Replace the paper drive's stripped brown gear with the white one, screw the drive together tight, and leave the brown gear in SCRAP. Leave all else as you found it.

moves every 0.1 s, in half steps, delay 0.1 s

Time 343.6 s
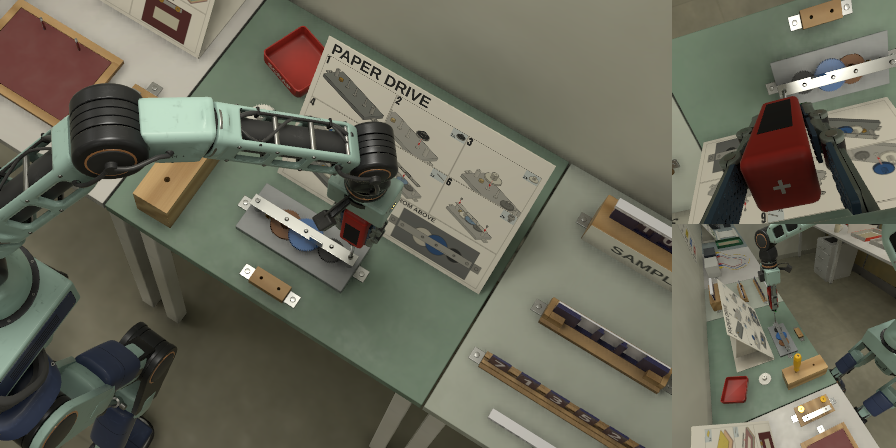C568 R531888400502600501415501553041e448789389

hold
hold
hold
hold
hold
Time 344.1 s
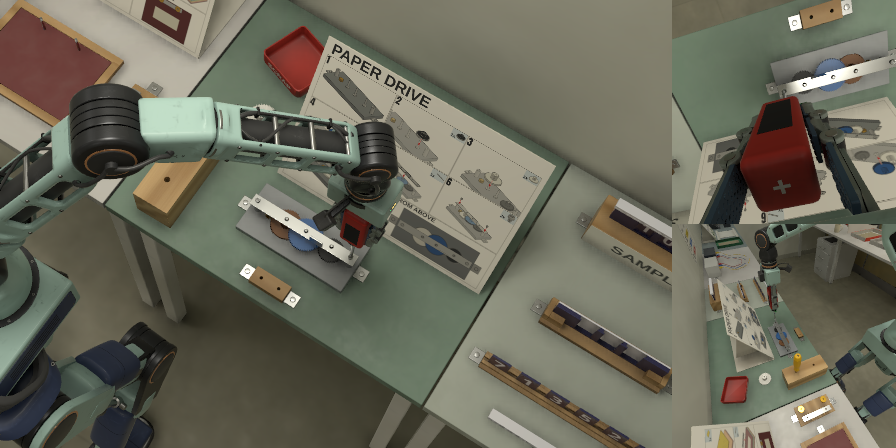C568 R531888399502600501415501553041e448789389

hold
hold
R498506502
R498498502
R498484502
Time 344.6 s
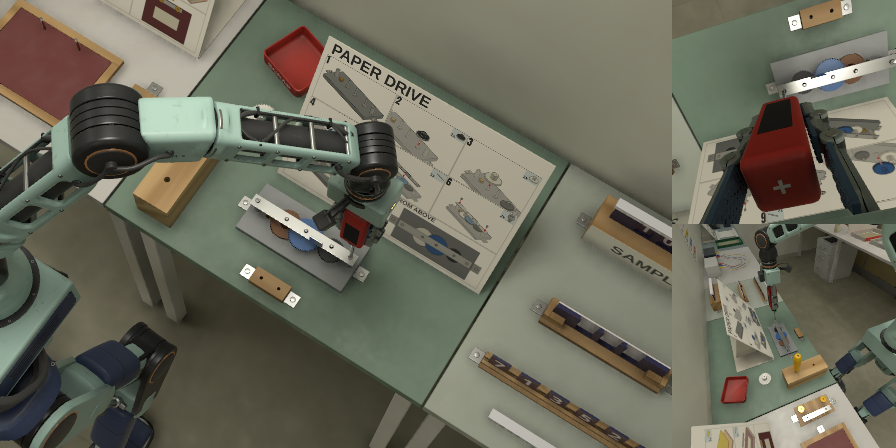C568 R531888400502600501415501553041e448789389

R496466501
R480450508
R462448515
R435464525
R418484532
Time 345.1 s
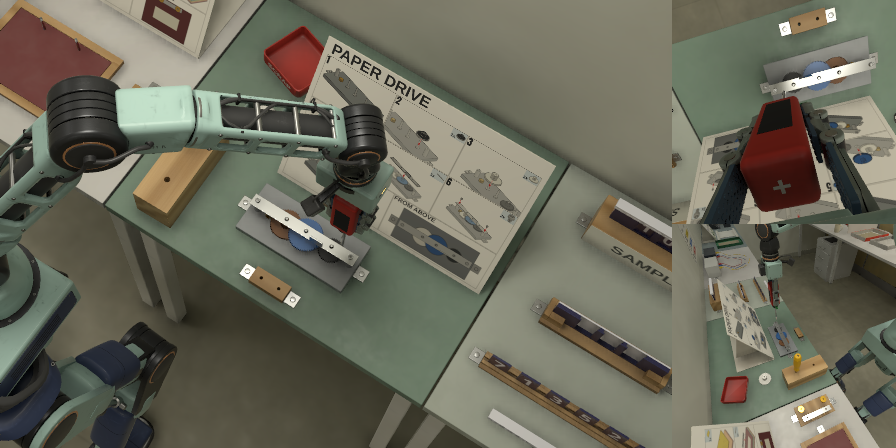C568 R525878402502600501415501553041e442784388

R411496537
R408496538
R406498538
R404498537500500502500
R404496537
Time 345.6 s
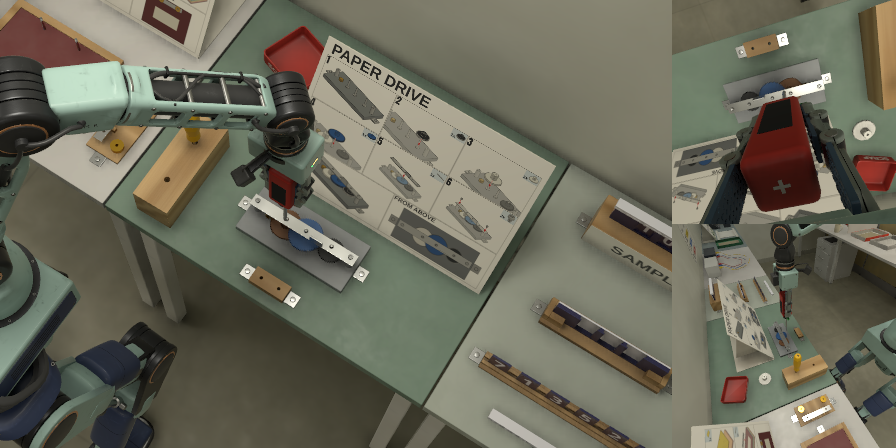C568 R499878412502600501415501553041e423774388

R406496538
R406498538
R404498537
R404496537
R409496536500500502500
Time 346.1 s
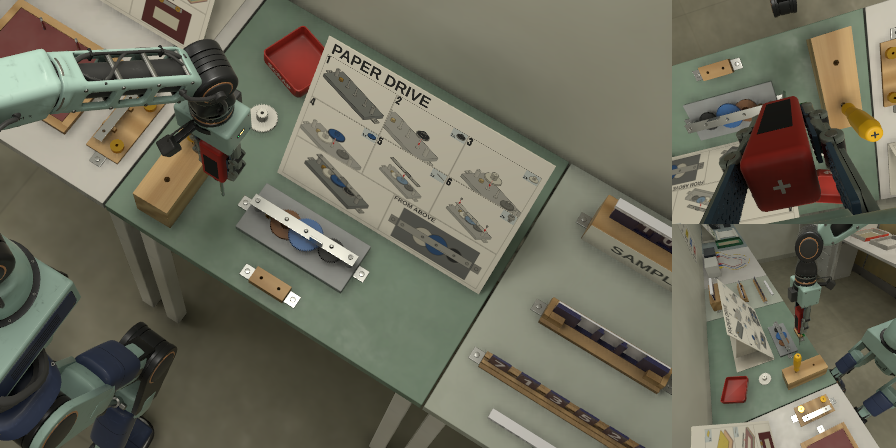C568 R473877423503600501415502553041e406768383

R411498535
R417498534
R439498526
R462498517
R480498508
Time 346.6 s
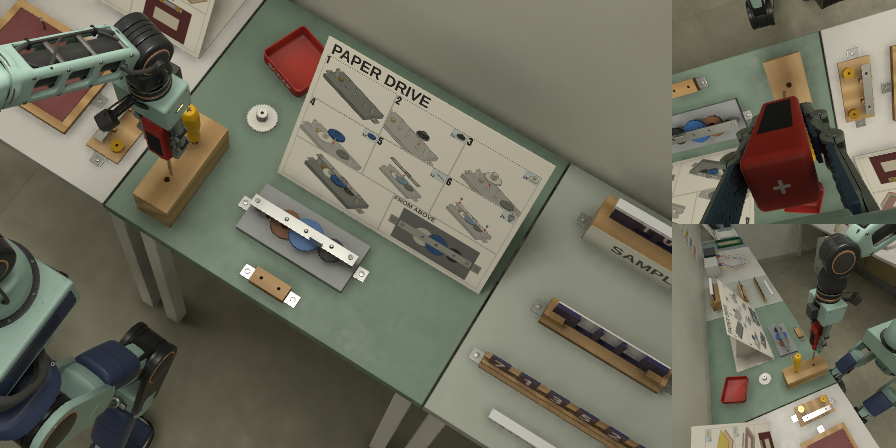C568 R453877431502600501415501553041e395766378

hold
hold
hold
hold
R500514498
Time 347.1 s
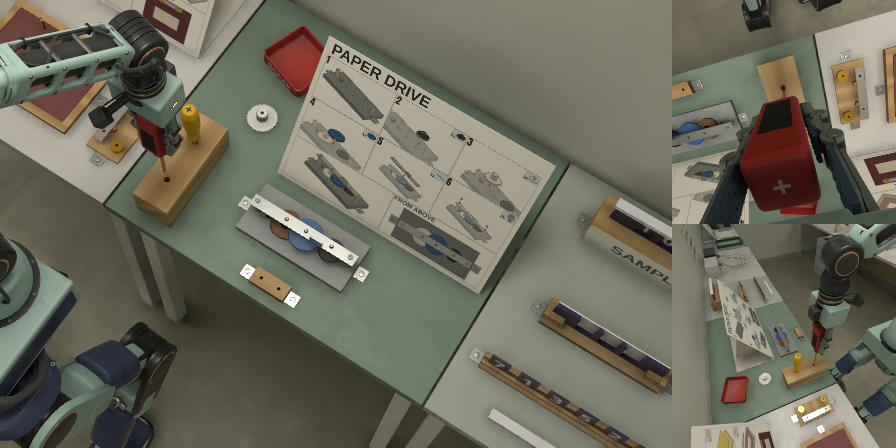C568 R451877432502600501415501553041e394766378

R501528496
R501530496
R500526498
R500524500
R500526500
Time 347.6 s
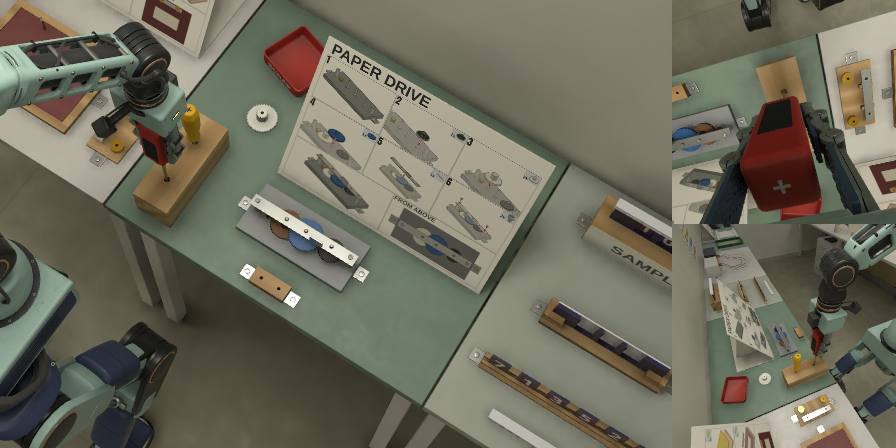C568 R451885431502600501415501553041e397767380

R498536498
R498544498
R500544500
R500538500498500500500
R498530500
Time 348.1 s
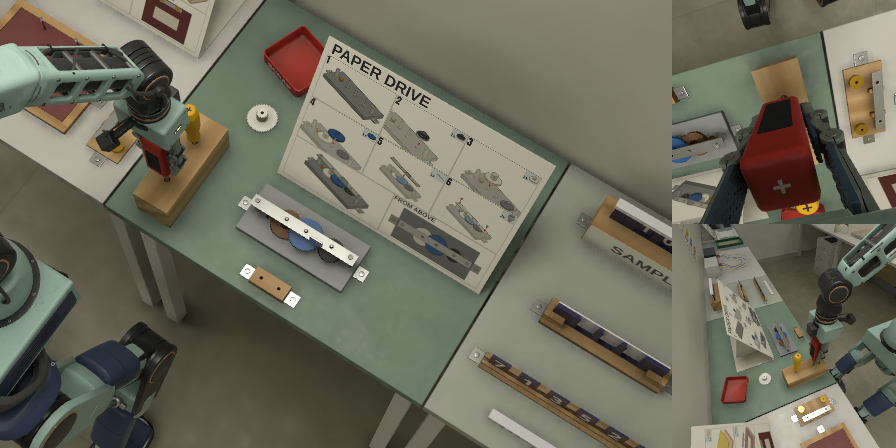C568 R451896431502600502415501553041e402768385

R498520498
hold
R500500498
hold
hold
R500500500498500500515
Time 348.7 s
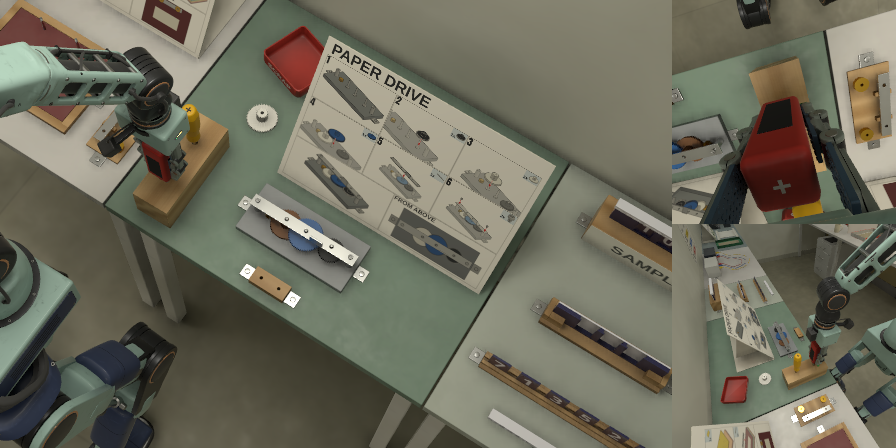C568 R451900431502600501415501553041e405768387

hold
R500500500500500500500
hold
hold
hold
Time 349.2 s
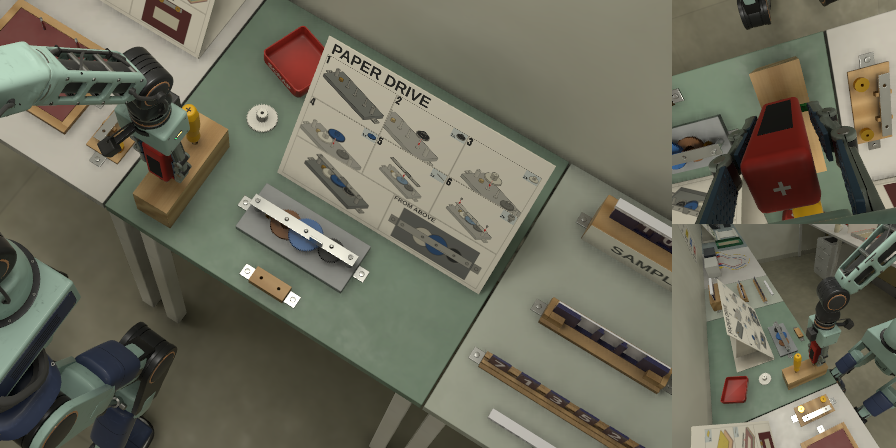C568 R451900431502600501415501553057e405768387

R500476500
R500448500
R500426500
R500414502
R502408502
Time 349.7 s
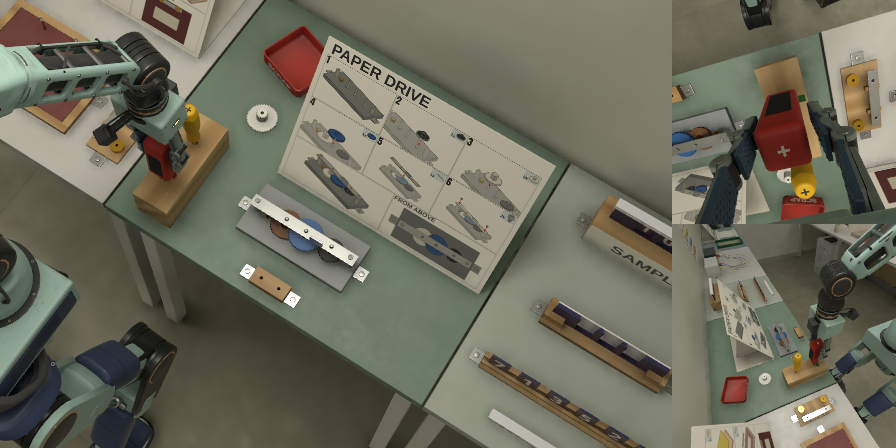C568 R451887431503600501415501553057e399767382

R504406501
R520420494
R539438488500500502497
R559474480
R573508474498500502494
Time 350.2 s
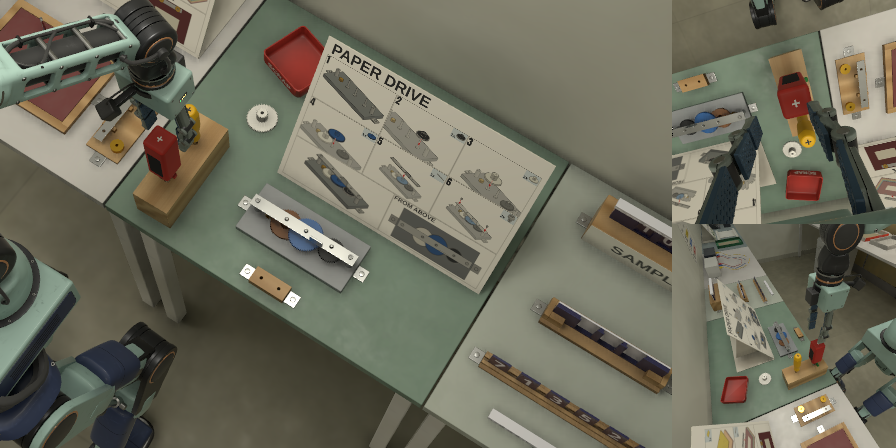C568 R457866429502600502415501553055e392766375

R582534470
R582548470
R578558469
R576564471500500500496
R573566472
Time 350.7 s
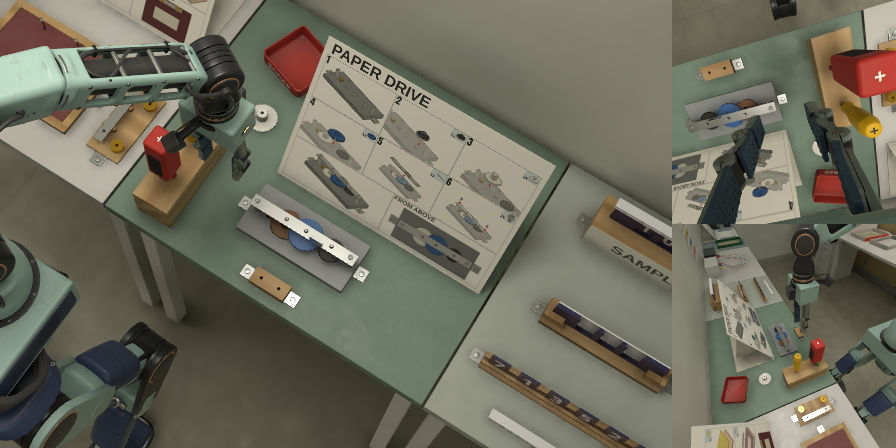C568 R479878421500600500415500553049e407768384

R573568472500500498497
R573568472
R573566474
R575568473498500500500
R575566473498500500496
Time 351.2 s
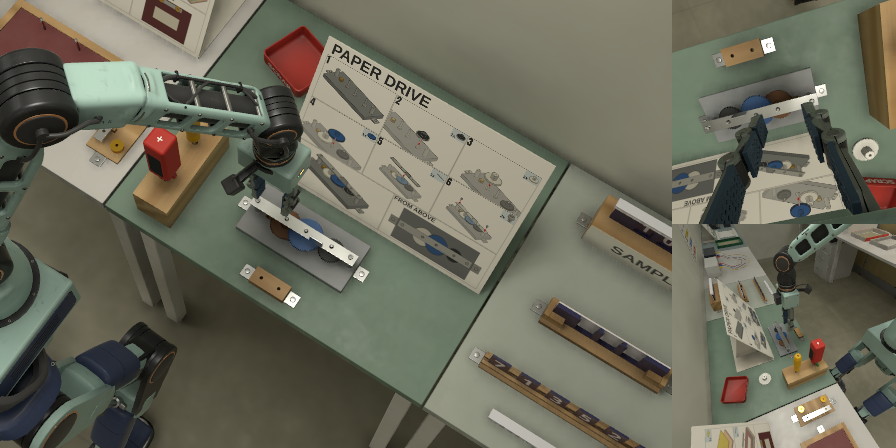C568 R499896414500600500415500553044e428777392

R571564474
R564558477
R548542484
R533530488
R515514495
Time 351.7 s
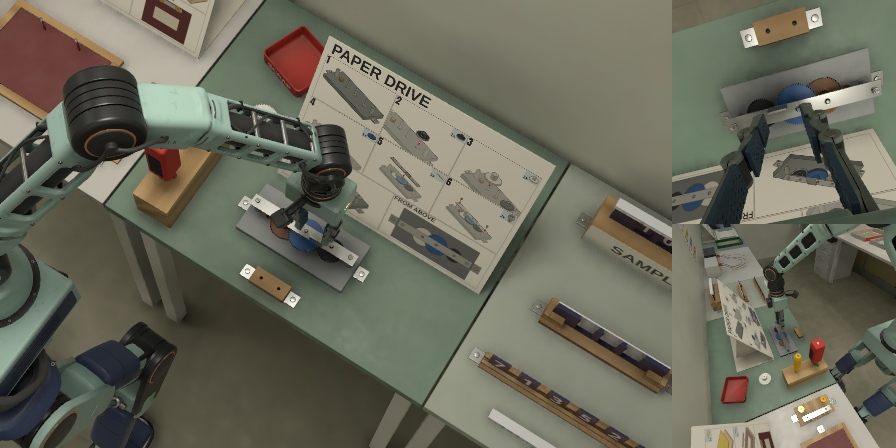C568 R516911408499600499415500553040e446789395

hold
hold
hold
R500514500
R500526502
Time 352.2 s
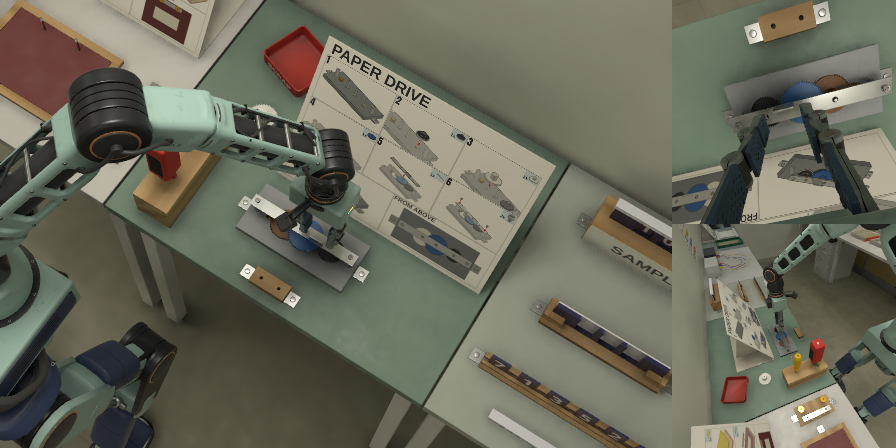C568 R517912407500600500415500553040e448790394

R500530502
R500524500
R500514500
R500504500
hold
